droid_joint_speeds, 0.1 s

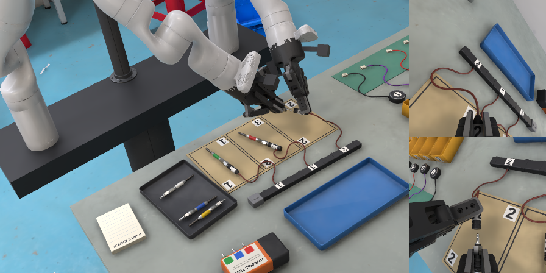R joints 17 43 -23 96 -43 14 29, 548 114 80, 24 61 -75, 40 -77 -50, 8. L joints -13 39 -37 128 -23 -32 -21, 591 166 77, 69 -27 -66, 35 -68 64, 11. Camera 1265 -492 794, -67 38 -64, 58 80 -14

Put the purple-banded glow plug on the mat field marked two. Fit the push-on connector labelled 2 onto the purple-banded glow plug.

[0.04, -0.03, 0.01, 0.06, -0.05, -0.12, -0.05, 1.00, 0.05, -0.01, 0.00, 0.05, -0.04, -0.06, -0.02, 1.00]
